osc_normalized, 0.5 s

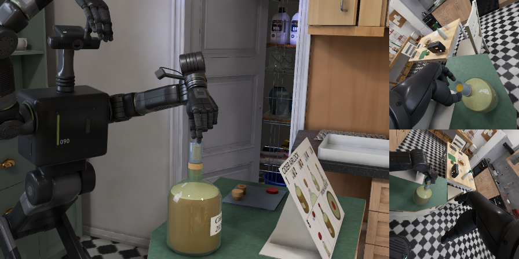R 364 -66 600, 0 0 -100, 100 0 0, 96, tips 15 -12 123, 21 106 124, 4 106 125, -13 107 122, -28 104 102. L 626 87 331, 0 0 -100, -90 45 0, 21, tips 15 -22 124, 15 -72 125, 7 -43 74, -10 -40 66, -21 -39 59. Base. Camera 1549 -791 627, -71 67 -21, 68 73 2

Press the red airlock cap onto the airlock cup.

[0.000, 0.000, 0.000, 0.000, 0.000, 0.000, -1.00, 0.000, 0.000, 0.000, 0.000, 0.000, 0.000, 0.000, 0.000, 0.000, 0.000, 0.000, 0.000, 0.000, 0.000, 0.000, -0.003, 0.001, 0.140, 0.000, 0.000, 0.000, 0.56, 0.000, 0.000, 0.000, 0.000, 0.000, 0.000, 0.000, 0.000, 0.000, 0.000, 0.000, 0.000, 0.000, 0.000, 0.000, 0.000, 0.000, 0.000]
